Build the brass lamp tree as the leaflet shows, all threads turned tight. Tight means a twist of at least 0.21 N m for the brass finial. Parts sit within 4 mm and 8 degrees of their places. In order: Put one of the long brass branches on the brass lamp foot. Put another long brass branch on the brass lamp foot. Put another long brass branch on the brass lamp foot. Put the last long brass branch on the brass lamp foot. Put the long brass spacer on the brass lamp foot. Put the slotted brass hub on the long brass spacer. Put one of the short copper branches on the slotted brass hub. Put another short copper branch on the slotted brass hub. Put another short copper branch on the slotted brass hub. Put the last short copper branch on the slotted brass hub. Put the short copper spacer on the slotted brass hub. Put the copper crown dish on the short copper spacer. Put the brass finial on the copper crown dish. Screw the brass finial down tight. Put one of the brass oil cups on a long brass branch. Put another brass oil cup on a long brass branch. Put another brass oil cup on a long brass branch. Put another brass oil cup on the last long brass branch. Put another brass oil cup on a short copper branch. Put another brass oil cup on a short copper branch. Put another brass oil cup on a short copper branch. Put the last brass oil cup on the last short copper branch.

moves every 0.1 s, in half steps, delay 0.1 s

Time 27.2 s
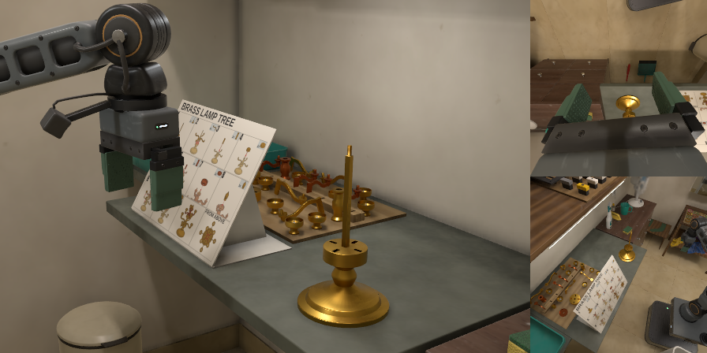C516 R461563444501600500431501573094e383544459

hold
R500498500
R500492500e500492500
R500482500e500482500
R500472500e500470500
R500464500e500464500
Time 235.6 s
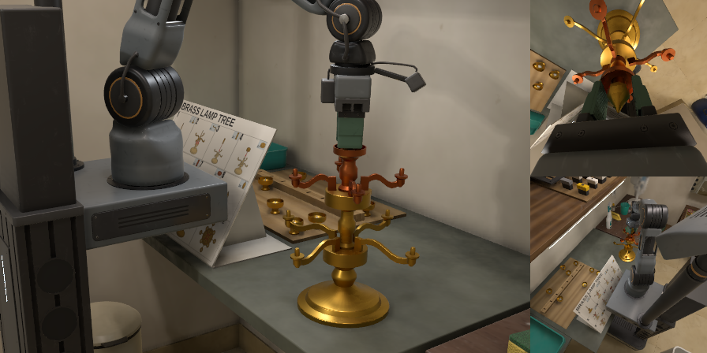C516 R534561509500600500512499401039e466475544

R500500498500382500500
R502500500500382500500
R502500500500384500500
R502500500500382500500
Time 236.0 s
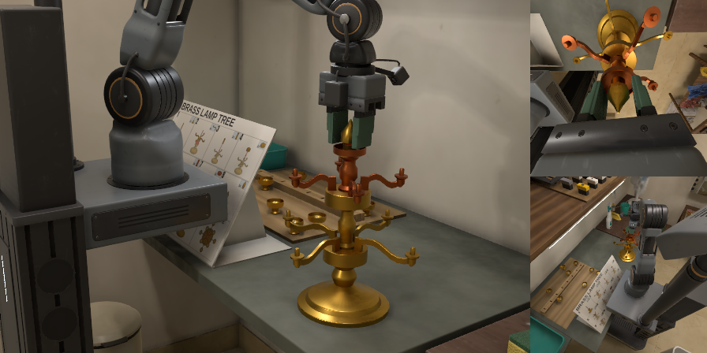C516 R534561508501600499582499442039e466475544

R500500498500382500500
R500500500500384500500
R502500500500384500500
R502500500500382500500
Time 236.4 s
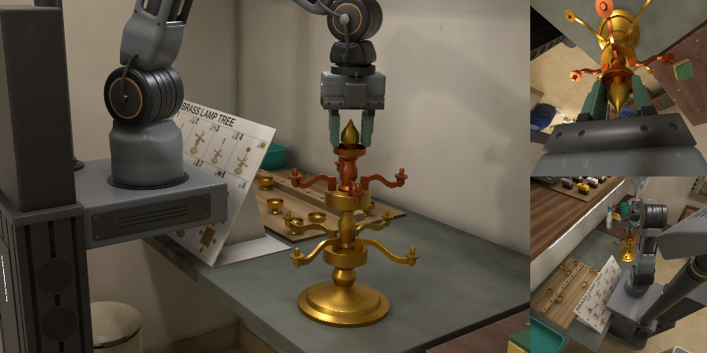C516 R534561508501600499597499523039e466475544

R502500500500382500500
R500500500500384500500
R500500502500384500500
R500500502500382500500
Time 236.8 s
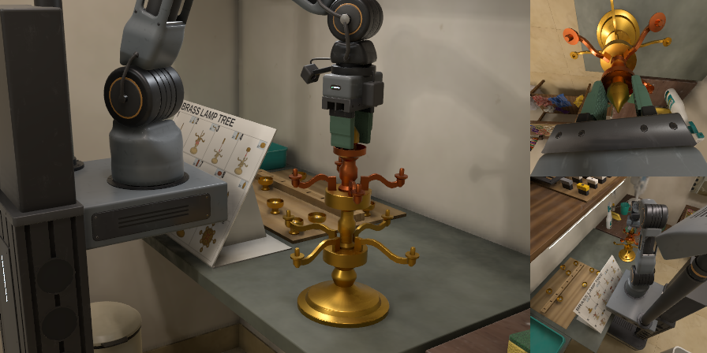C516 R534561508501600499548500588039e466475544

R500500502500390500461
R500500500500430500500
hold
R500500500500496500500
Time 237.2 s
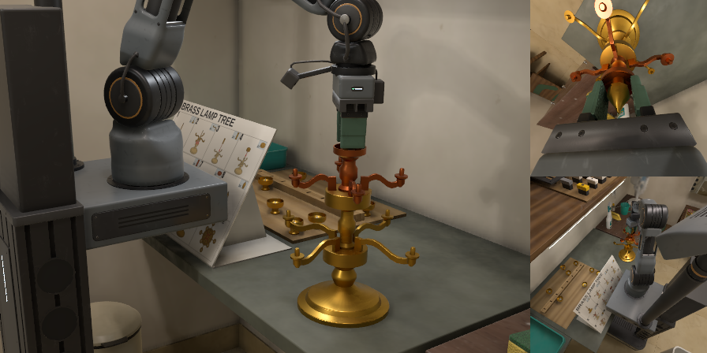C516 R534561509501600500497500600030e466475544

hold
hold
R500500500500508500500
R500500498500546500500
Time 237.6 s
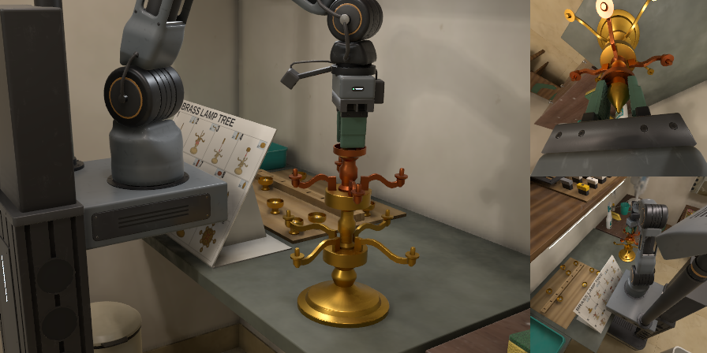C516 R534561509501600500499500600029e466475544

R500500498500588502500
R500500498500610502500
R500500498500614500500
R500500498500616500500
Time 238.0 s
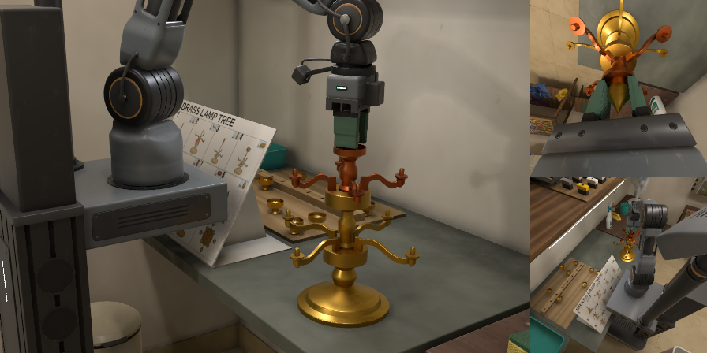C516 R534561508501600500564500577029e466475544

R500500498500616500500
R500500500500616500500
R500500500500616500500
R500500500500616500500
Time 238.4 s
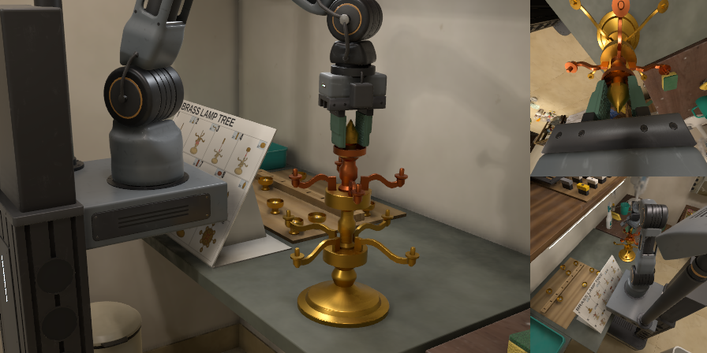C516 R534561508501600499600499504029e466475544

R500500500500616500500
R500500500500616500500
R500500500500612500500
R500500500500594500500
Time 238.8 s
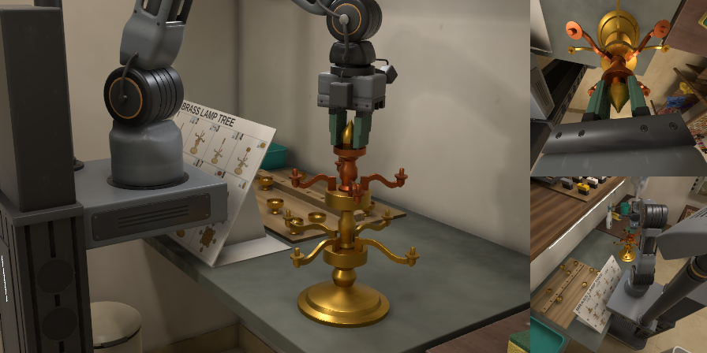C516 R534561508501600499571499430029e466475544

R500500500500574500500
R500500500500554500500
R500500500500540500500
R500500500500528500500
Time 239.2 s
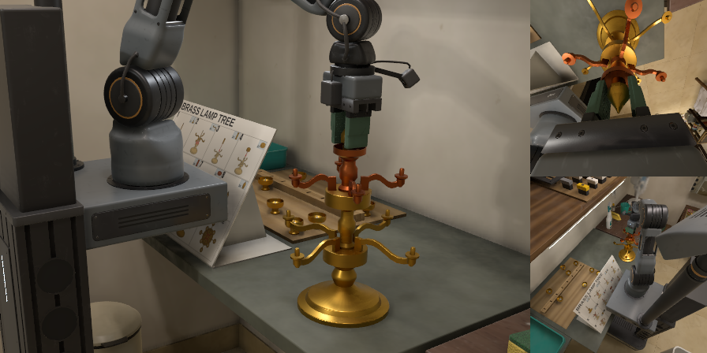C516 R534561509501600499537499407029e466475544

R500500500500522500500
R500500500500514500500
hold
R500500500500504500500
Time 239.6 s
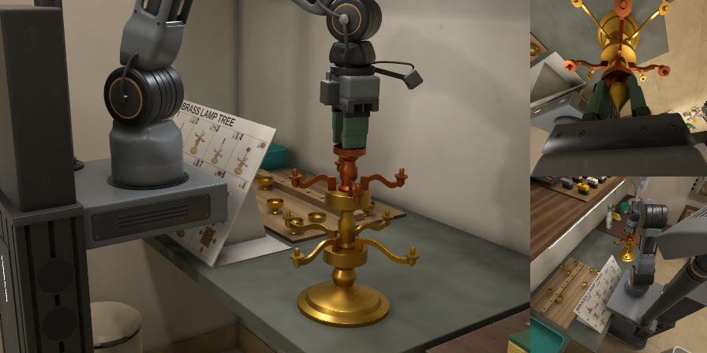C516 R534561509501600499528499404029e466475544

hold
R500500500500506500500
hold
hold
R500500500500504500513
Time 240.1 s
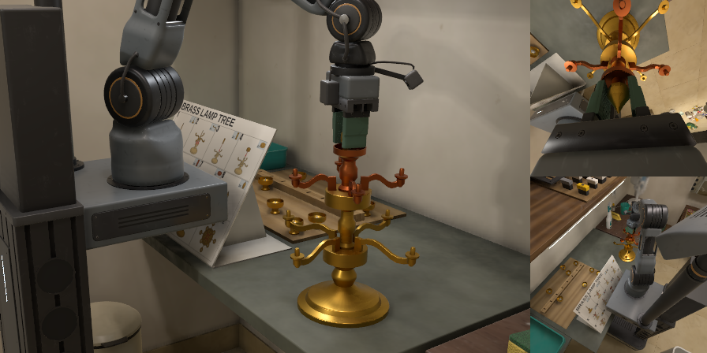C516 R534561509501600499526499404029e466475544

hold
hold
R500500500500502500500
hold
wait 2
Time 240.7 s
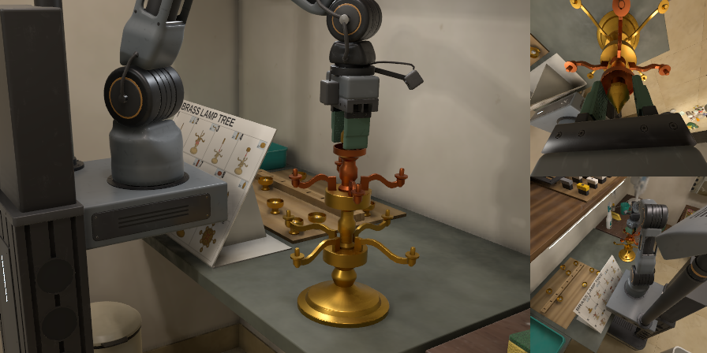C516 R534561509501600499526499403042e466475544

hold
R500478500
R502458502500498500500
R516456517500484498500
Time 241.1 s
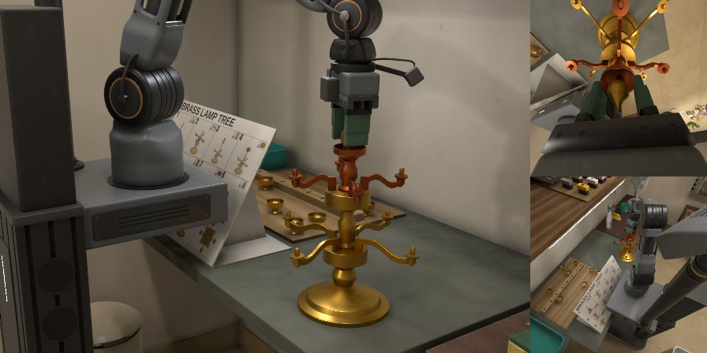C516 R534558508501600499525499403042e466475545

R533470535502466498520
R553494563503444496500
R566514587503428494500
R565530605505416495500
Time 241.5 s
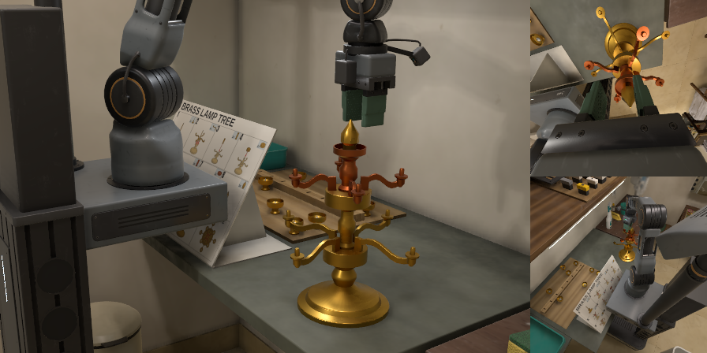C516 R544555521503600501559499419042e468475547

R558540610507408495500
R542550610507406495500
R526556609509404495500
R508560606509404497500
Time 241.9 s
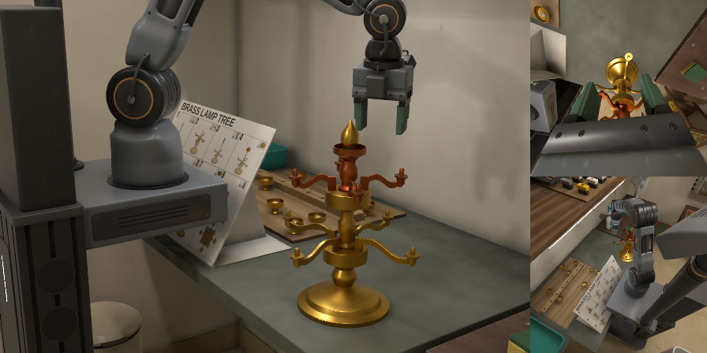C516 R553564543503600507596499473062e476478551

R495562600508406499500
R479564596510406502500
R468568592510404503500
R455570584508404503500
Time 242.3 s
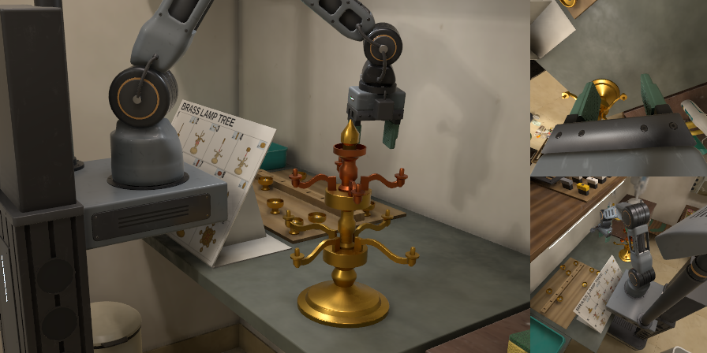C516 R550578564495599512592500540062e482481557

R443572580508406503500
R432576575507406505500
R425580569507406507500
R417584564505408509500
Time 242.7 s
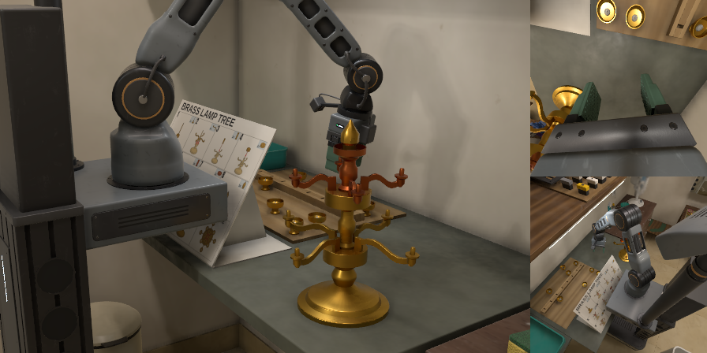C516 R538591578485598510553500585062e485483562

R412586557503412509500
R418588544501422506500
R430584532501434504500
R453570519501452504500
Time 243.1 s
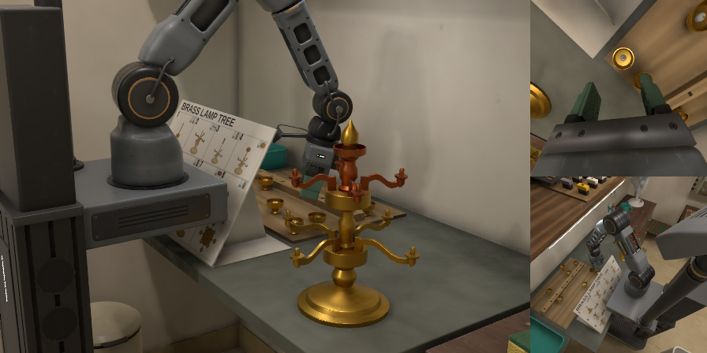C516 R520612589476597498490500600062e492490575

R474552508500470502500
R491528503500486502500
hold
hold
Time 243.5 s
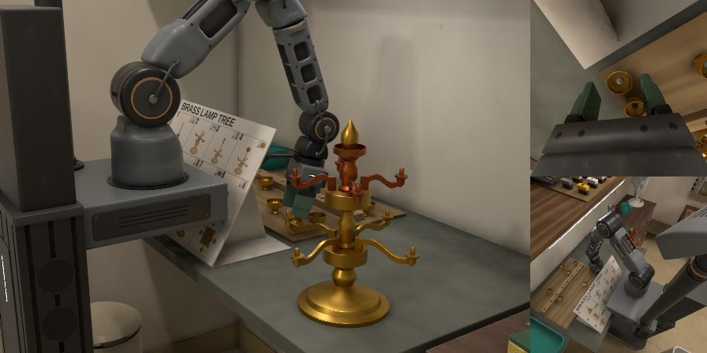C516 R517619591475597494476500597062e495495579

hold
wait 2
R500498498
hold
hold
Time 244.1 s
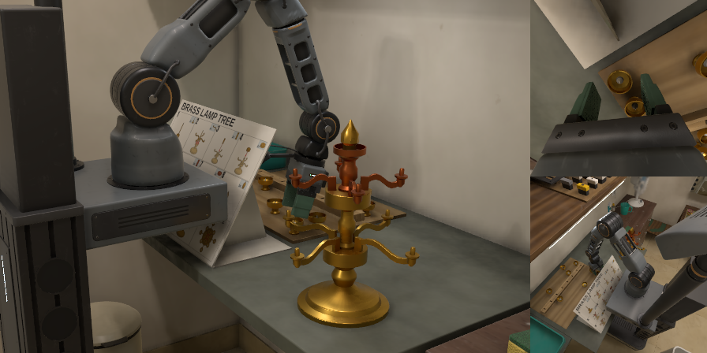C516 R517619590475597494477500597062e495494579

hold
R500512500
R500522500
R500532500
R500536500
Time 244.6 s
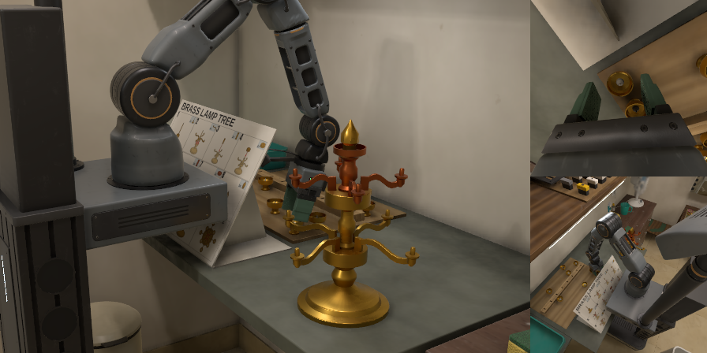C516 R517622590475597494477500597062e496496579

R500532500
R500524500
hold
R500504500
